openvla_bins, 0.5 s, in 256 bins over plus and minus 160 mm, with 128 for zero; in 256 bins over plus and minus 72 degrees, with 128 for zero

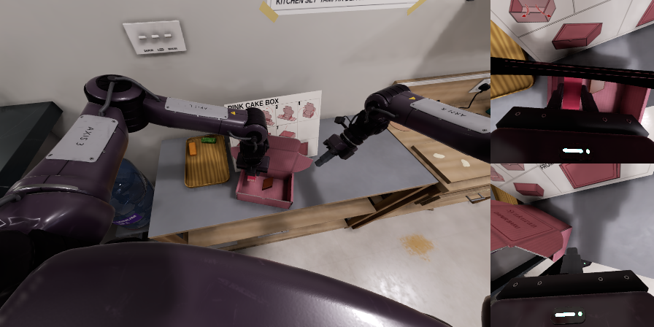R 283 -2 631, -48 60 64, 84 12 52, 0. L 31 35 670, 4 40 91, 98 16 -11, 32. Base. Head 13 54. Camera 656, 0 -58 -82

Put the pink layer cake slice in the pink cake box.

128 128 128 128 128 128 0 128 157 171 125 127 128 70 128 128 128 128 128
